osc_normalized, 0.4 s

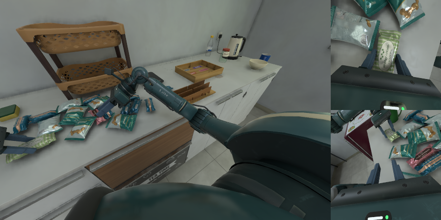R 505 17 1053, 1 87 -50, 97 -14 -21, 33. L 567 302 953, 11 -52 -85, -98 -21 0, 52. Base. Head -30 42. Camera 102 -42 1347, 64 -37 -67, -50 -87 0

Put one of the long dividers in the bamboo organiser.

[0.113, 0.245, -0.044, -0.158, -0.058, -0.022, 0.48, -0.071, 0.021, 0.293, 0.001, -0.003, 0.014, 0.08, 0.000, 0.000, 0.000, 0.000, 0.000]
